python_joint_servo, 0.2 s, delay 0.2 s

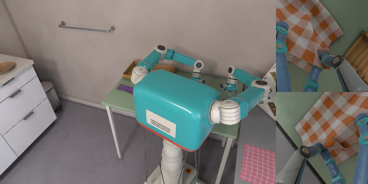R joints 80 30 -79 66 101 -100 35, 467 -156 70, -40 -12 -91, 87 25 -42, 0, tips 0 -6 125, 75 0 122, 0 5 122, -75 0 122. L joints 87 35 -90 85 118 -76 77, 399 76 75, -41 -12 -90, -87 -25 43, 0, tips 0 2 123, 75 0 122, 0 -6 128, -76 0 122. Torso joints 426. Base. Camera -739 -462 1095, 56 55 -62, 64 -76 -9
right.servo_j([1.399, 0.532, -1.372, 1.156, 1.763, -1.752, 0.613])
right.gripper.move(0.000)
right.move_thumb(0.000, -0.006, 0.125)
right.move_index(0.075, 0.000, 0.122)
right.move_middle(0.000, 0.005, 0.122)
right.move_ring(-0.075, 0.000, 0.122)
left.servo_j([1.520, 0.605, -1.574, 1.491, 2.062, -1.333, 1.338])
left.gripper.move(0.000)
left.move_thumb(0.000, 0.002, 0.123)
left.move_index(0.075, 0.000, 0.122)
left.move_middle(0.000, -0.006, 0.128)
left.move_ring(-0.076, 0.000, 0.122)
torso.move(0.426)
base.move(0.000, 0.000, 0.000)

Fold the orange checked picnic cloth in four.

right.servo_j([1.397, 0.456, -1.386, 1.003, 1.756, -1.777, 0.533])
right.move_thumb(0.000, 0.014, 0.112)
right.move_index(0.076, 0.000, 0.121)
right.move_middle(0.000, -0.017, 0.107)
right.move_ring(-0.076, 0.000, 0.122)
left.servo_j([1.485, 0.583, -1.569, 1.409, 2.077, -1.361, 1.269])
left.move_thumb(0.000, -0.015, 0.112)
left.move_middle(0.000, 0.029, 0.105)
